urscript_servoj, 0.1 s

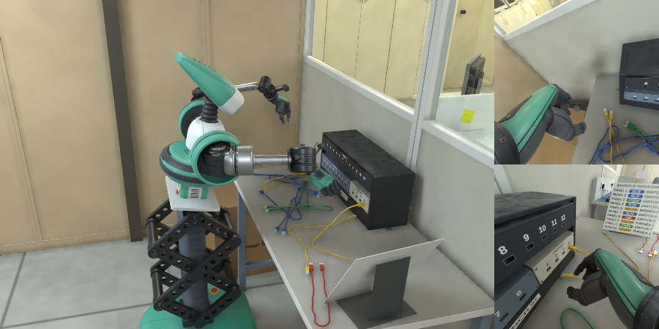R joints 102 18 -112 96 -132 100 -7, 581 -87 866, 58 4 -82, 17 -98 7, 15, tips 15 26 125, 15 68 125, 6 44 74, -10 40 66, -21 39 59. L joints 126 83 -96 122 -111 87 -98, 491 346 1056, 14 -17 -98, -76 -65 0, 14, tips 15 -26 125, 15 -67 126, 7 -43 74, -10 -40 66, -21 -39 60. Torso joints 210. Base. Camera -203 -1685 1776, 22 89 -41, 97 -24 0
servoj([1.7871, 0.3222, -1.9530, 1.6828, -2.3105, 1.7438, -0.1178]) # right
rq_move(216) # right
set_thumb([0.015, 0.026, 0.125]) # right
set_index([0.015, 0.068, 0.125]) # right
set_middle([0.006, 0.044, 0.074]) # right
set_ring([-0.010, 0.040, 0.066]) # right
set_little([-0.021, 0.039, 0.059]) # right
servoj([2.1930, 1.4461, -1.6729, 2.1335, -1.9367, 1.5213, -1.7141]) # left
rq_move(217) # left
set_thumb([0.015, -0.026, 0.125]) # left
set_index([0.015, -0.067, 0.126]) # left
set_middle([0.007, -0.043, 0.074]) # left
set_ring([-0.010, -0.040, 0.066]) # left
set_little([-0.021, -0.039, 0.060]) # left
set_torso([0.210])
set_base([0.000, 0.000, 0.0000])

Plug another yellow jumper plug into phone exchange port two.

servoj([1.7965, 0.5150, -2.0551, 1.8273, -2.4791, 1.5621, -0.1343]) # right
rq_move(218) # right
set_thumb([0.015, 0.026, 0.124]) # right
set_index([0.015, 0.067, 0.126]) # right
servoj([2.1923, 1.4471, -1.6738, 2.1322, -1.9378, 1.5199, -1.7158]) # left
set_thumb([0.016, -0.026, 0.125]) # left
set_middle([0.007, -0.044, 0.074]) # left
set_little([-0.021, -0.039, 0.059]) # left
set_base([0.000, 0.000, 0.0001])
